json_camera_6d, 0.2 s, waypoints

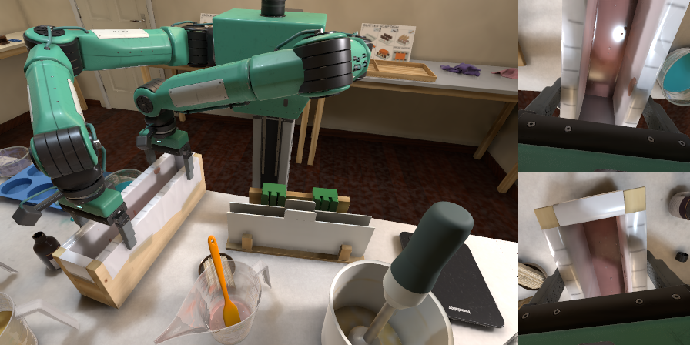R -315 130 560, -2 78 62, -95 -22 24, 102. L -239 -6 736, -2 79 61, -95 -21 24, 102. Base. Camera 582, 2 -79 -61
{"right": {"position": [-0.315, 0.130, 0.560], "rotation": [-0.322, 0.581, -0.747, -0.946, -0.218, 0.238], "gripper": 0.102}, "left": {"position": [-0.239, -0.006, 0.736], "rotation": [-0.317, 0.577, -0.753, -0.948, -0.213, 0.236], "gripper": 0.102}, "base": [0.000, 0.000, 0.000]}

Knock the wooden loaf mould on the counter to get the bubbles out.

{"right": {"position": [-0.315, 0.118, 0.550], "rotation": [-0.322, 0.581, -0.747, -0.946, -0.225, 0.232], "gripper": 0.097}, "left": {"position": [-0.238, -0.019, 0.727], "rotation": [-0.317, 0.578, -0.752, -0.948, -0.212, 0.236], "gripper": 0.097}, "base": [0.000, 0.000, -0.001]}
